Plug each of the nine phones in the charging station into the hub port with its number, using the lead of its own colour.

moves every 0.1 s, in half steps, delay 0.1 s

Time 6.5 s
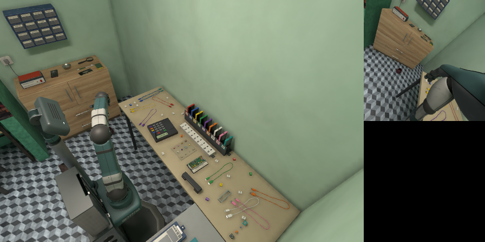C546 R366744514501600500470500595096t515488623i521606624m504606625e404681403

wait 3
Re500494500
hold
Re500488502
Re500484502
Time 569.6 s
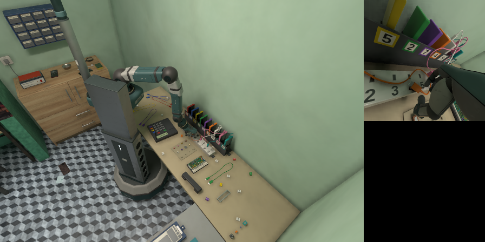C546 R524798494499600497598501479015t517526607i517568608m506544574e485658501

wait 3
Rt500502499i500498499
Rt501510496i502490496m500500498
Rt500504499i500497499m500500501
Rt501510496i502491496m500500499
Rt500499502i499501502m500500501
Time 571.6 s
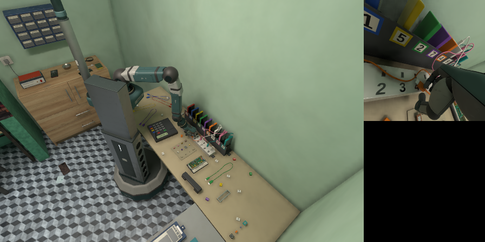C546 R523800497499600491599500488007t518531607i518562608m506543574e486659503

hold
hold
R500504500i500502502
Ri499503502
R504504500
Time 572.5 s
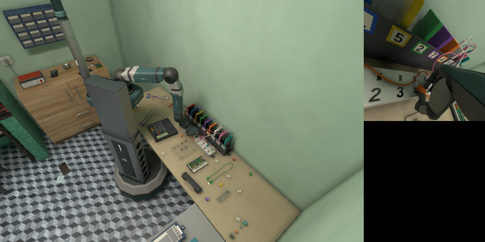C546 R527800497499600491599500489006t518531607i518561606m506543574e486660504

R498512500
Ri500499500
hold
R500502500500500500500i500499500
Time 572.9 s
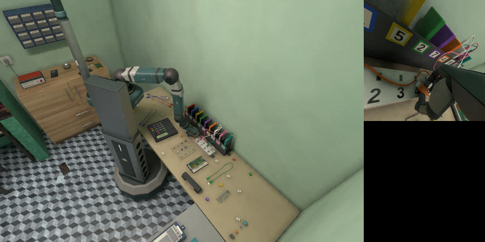C546 R527802497499600491599501489008t518531607i518564609m506543574e486662504

hold
R500500500i500499500
R500496500
R500494500i500499499
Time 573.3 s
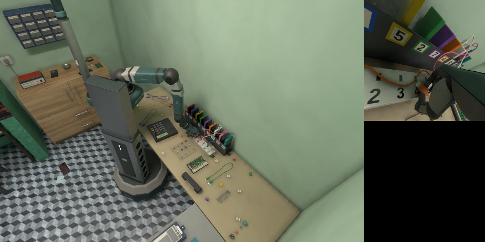C546 R527802497499600491599501489008t518531607i518563609m506543574e486662504

hold
hold
hold
hold
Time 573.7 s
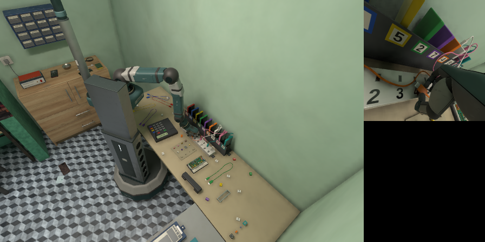C546 R527801497498600491599501489007t518531607i518563608m506543574e486661504

Rt500505499i501495500
hold
Rt500504500i501495500
Rt500500499i500499498
Ri500499498m500500497
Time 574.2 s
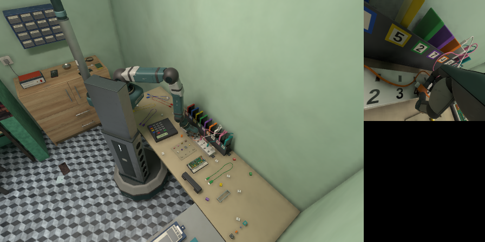C546 R527801497499600491599501489004t518533607i518561609m506543574e486661504

hold
R500502500502504500500t500502499i500498499m500500497
R500506504508510499500i500498500m500500497
R499508506516520496500
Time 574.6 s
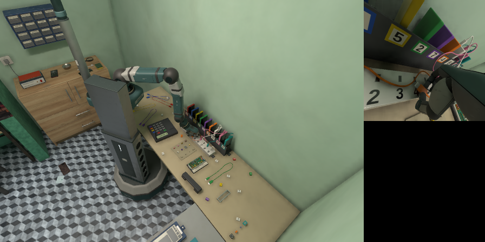C546 R527801497499600492599501488004t518533606i518560607m506543571e486661504

R501508508522530496500t501501500
R501506506520528496500m500500499
hold
R500504500502504500500
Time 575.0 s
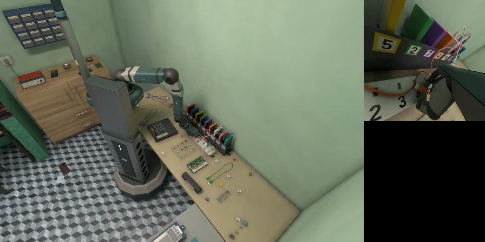C546 R527802499501600505596500471004t517534605i518561608m506544569e486662504

hold
hold
R498504500497500488500t501500501
R498502500494498477500m500500501
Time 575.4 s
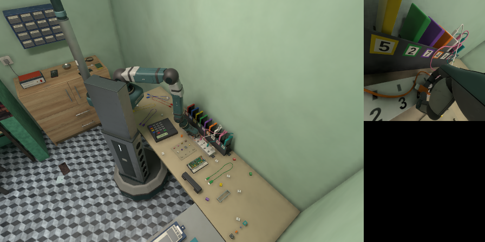C546 R527802499502600507595501469004t517534605i518561608m506544568e486662504

R498502500491498473500i500498499
R498502502491498473500t501499501m500500502
R498502502493498475500
R498502500494498479500
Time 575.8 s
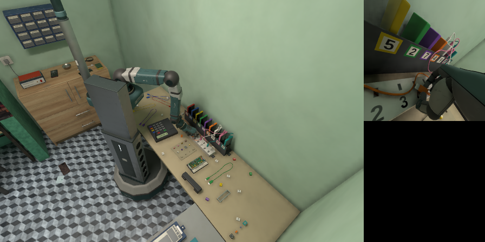C546 R528801499520598501594482471004t517533605i518561608m506543569e487667503

R498502500497500486500m500500501
R500502500
Rm500500501
Rm500500501
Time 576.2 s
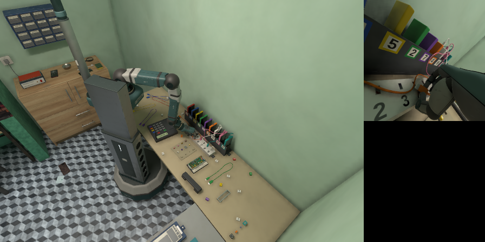C546 R528801499529596499592471472005t518533606i518561608m506543571e487671503

hold
hold
R504502502495494509500t500501500i500497499
R506502501490488519500m500500499
R508502501490486523500m500500498
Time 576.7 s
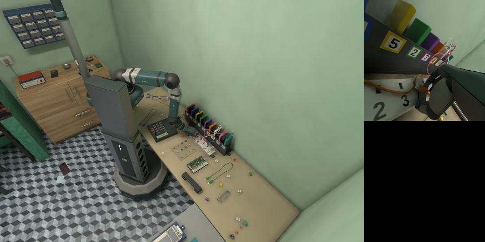C546 R528801499525597497594475475004t518533606i518561608m506543571e487670504

R506502503490486523500
R506502503492486523500m500501498
R506502501492486523500
R508500501492486521500
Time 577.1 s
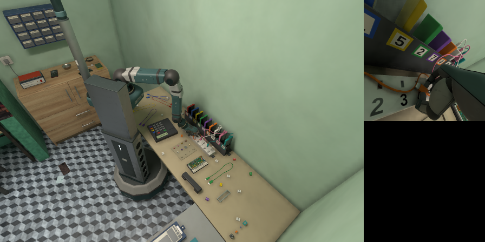C546 R529802499508599493599491486004t518533606i518561608m506544569e487665505

R506500501494488517500
R504500502497492510500
hold
R500500500500500500500
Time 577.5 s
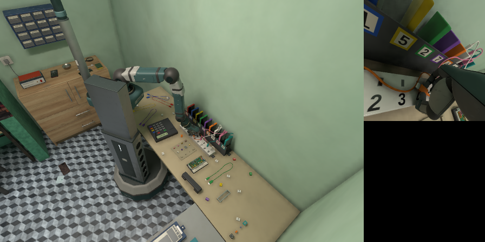C546 R529802500498599489600501494005t518533606i518561608m506544569e487662506

hold
hold
Ri500499500
Rt500499500i500501500
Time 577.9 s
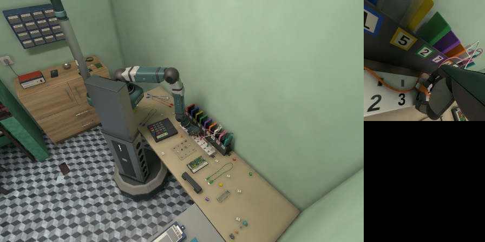C546 R529802500499599490600501494005t518533606i518561608m506544569e487662506

Rt500496500i500503500
Ri500503499
hold
Ri500502500m500500502
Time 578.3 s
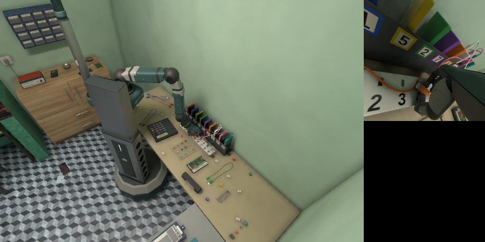C546 R529802500499599490600501494010t518529606i518564608m506544569e487662506

Rm500499504
R500498500m500499504
R500486500498498500500m500500503
R498476500496494500500m500500502
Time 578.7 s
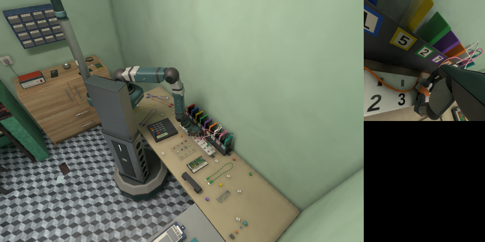C546 R529801499499599489600501494010t518529606i518565608m506543572e487662506

R498474500496494500500
R498476500496496500500
R498484500498496500500
R500492500
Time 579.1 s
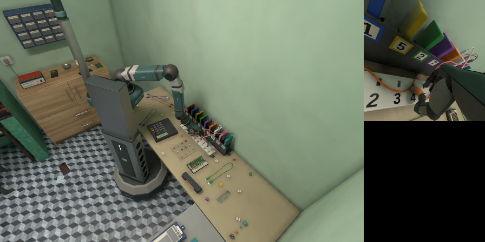C546 R529796499499599486600501498010t518529606i518565608m506543574e486657506

R500498500
R500498500500500500500
hold
hold
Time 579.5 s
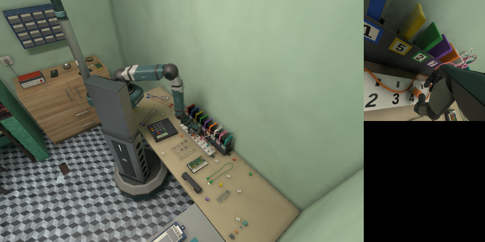C546 R529795499499599486600501499010t518529606i518565608m506543574e485656506

hold
Rm499496505
hold
Rm499496505
Rm500497506
Rm500498506
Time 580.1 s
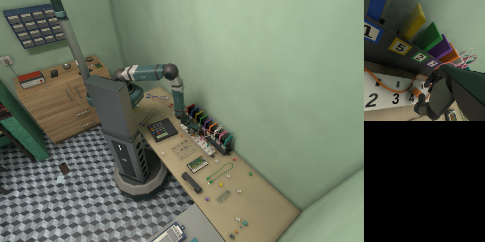C546 R529795499499599486600501499008t518529606i518565608m505539579e485656506

Rm500498507
Rm500499507
Rm500499507
Rm500499507
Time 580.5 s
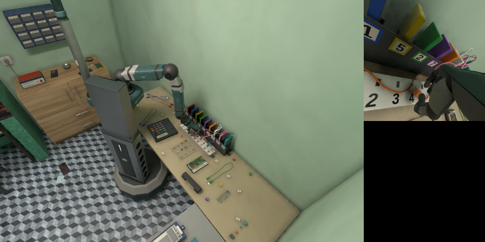C546 R529795499499599486600501499007t518529606i518565608m506536589e485656506

Rm500499507
Rm500500507
Rm500500506
R500502500498498500500
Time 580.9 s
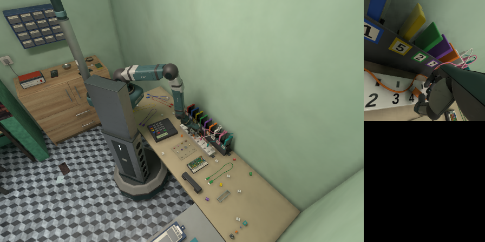C546 R529795499499599486600501499006t518529606i518565608m506535597e485656506

R494510501494492499500
R490520499490488499500
R496522498492490501500
R506520499
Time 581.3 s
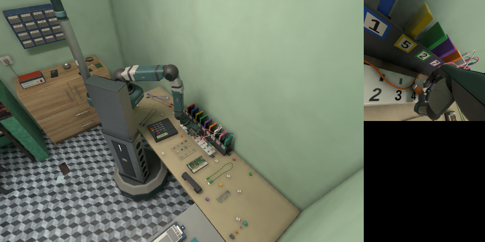C546 R528798499500598482600500504007t518529606i518565608m506535600e486658506

R510516501
R510512501
R506508501
Rm500501501
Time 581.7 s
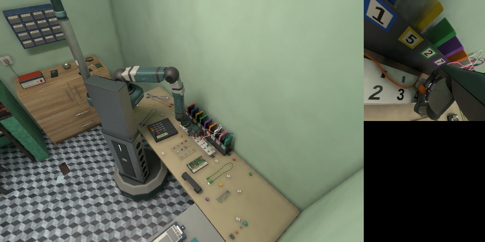C546 R530801499500598481600501506006t518529606i518565608m506535600e487661506

R498502502500500500500m500502502
Rm500504503
Rm500505504
R500504500m499505505
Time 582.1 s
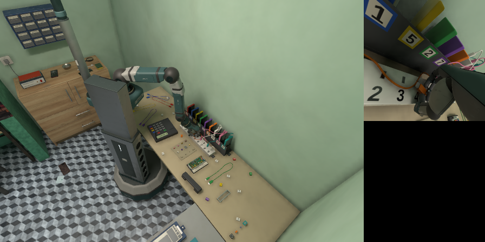C546 R530801499501598481600501506006t518529606i518565608m506535599e487662506

R502504500m499505505
Rm499503504
Rm500499502
Rm500497498
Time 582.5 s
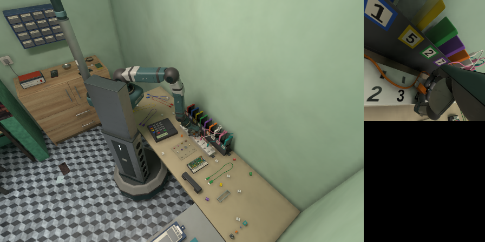C546 R530802499500598481600501506009t518529606i518566608m505539604e487662506

Rm501497497
Rm501497495
hold
Ri502496501m500500499
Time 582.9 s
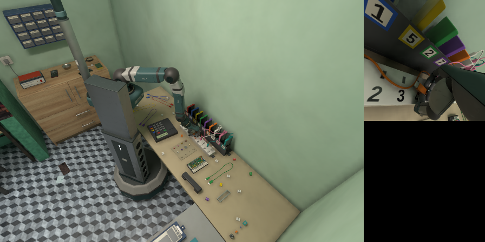C546 R530802499500598481600501506007t518529606i518565608m506536601e487662506

hold
Ri502496501m500501501
Ri502496501
Ri501496501
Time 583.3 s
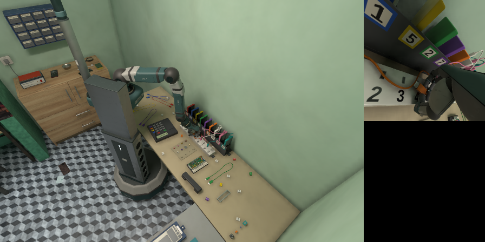C546 R530802499501598481600501506005t518529606i520562609m506536600e487662506

Ri501496501
Ri501496501
Ri501496501
R498504500i501496500
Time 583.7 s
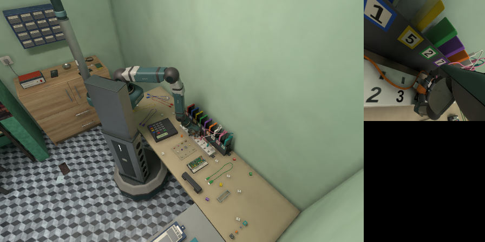C546 R530801499501598481600500506003t518529606i522558610m506536600e487662506

Ri501496500
Rt500501500i500496500
hold
Ri499497501
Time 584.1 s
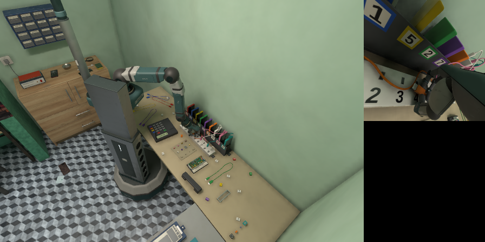C546 R530801499501598481600500506003t518528607i523555610m506536600e487662506

hold
Ri500498500
Rt500500499i500500499
Rt500498500i501502500
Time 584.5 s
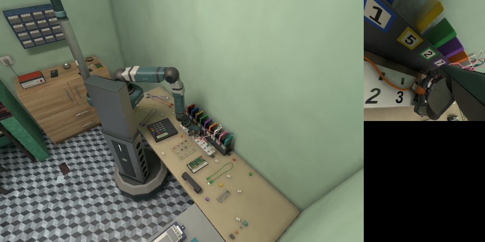C546 R530801499501598481600500506002t518528607i523555611m506536600e487662507

Rt500496500i501504500
Rt499495500i501505500
hold
Rt500501500i499510500m500500491
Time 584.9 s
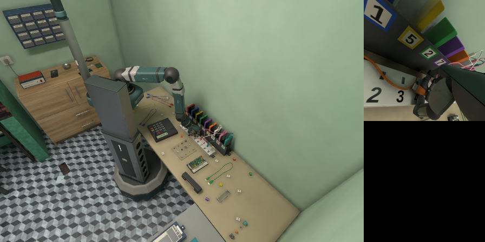C546 R530801499501598481600501506008t517523607i523557609m506536600e487662507

Rt501505500i497510500m500503483
Rt501507499i496510500
Rt500505500i496506500
R498498498i497504500m500501498
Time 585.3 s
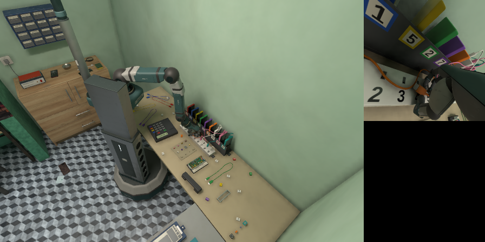C546 R530802499501598481600501506010t517527607i521566608m506538585e487662507

R494486499496496500500t500501500i498502500
R490478499494492499500i499498500m500501497
R490478499494492499500i500495500m500503494
R492480499494494499500m500502496
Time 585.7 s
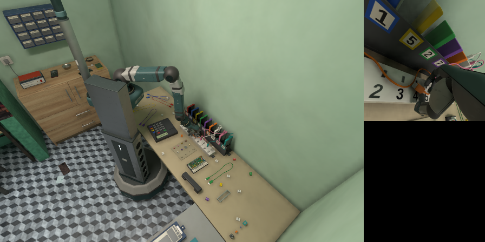C546 R529799499501598479600501509009t517530607i518569608m506539582e486660507

R496488498496496500500m500502497
R498496500i500498500
R500498500
Rm500501499
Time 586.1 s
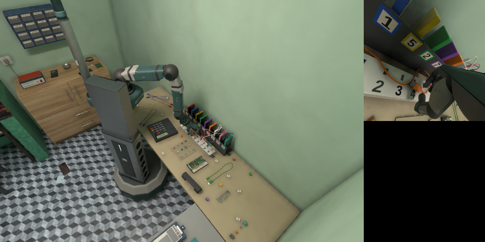C546 R528796499502597476599501512008t517530606i518565608m506542577e486657507

hold
Ri500500499m500501499
Rm500501499
hold
Rm500501499
hold
Rm500495504
Rm500496505
Rm500497505
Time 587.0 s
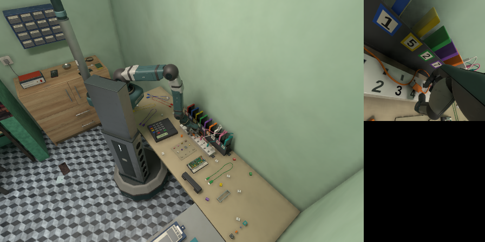C546 R528796499502597476599501512007t517530606i518564607m506541577e486657507

Rm500498506
Rm500498506
Rm500498506
Rm500499507
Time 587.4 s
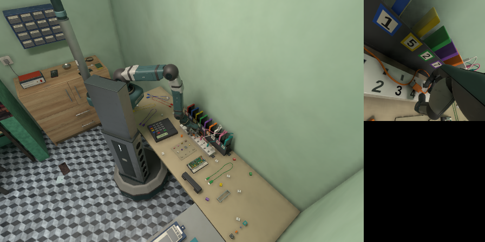C546 R528796499502597476599501512006t517530606i518564607m506538584e486657507

Rm500499507
Rm500499507
Rm500499507
Rm500500507
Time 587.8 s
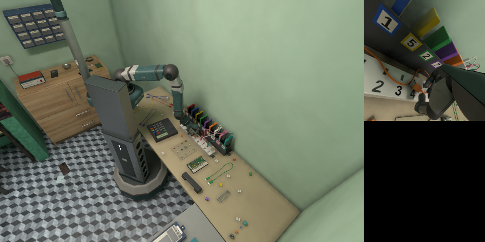C546 R528796499502597476599501512005t517530606i518564607m506536592e486657507

Rm499501507
Rm499501506
R500502502498498500500
R499508510494490499500m500500502
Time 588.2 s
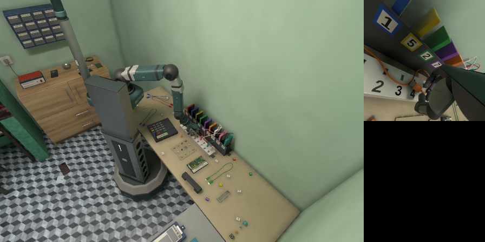C546 R528796499502597476599501512005t518530606i518564607m505536601e486657507

R501514514490484497500
R503518510
R507520505498496500500
R509516505
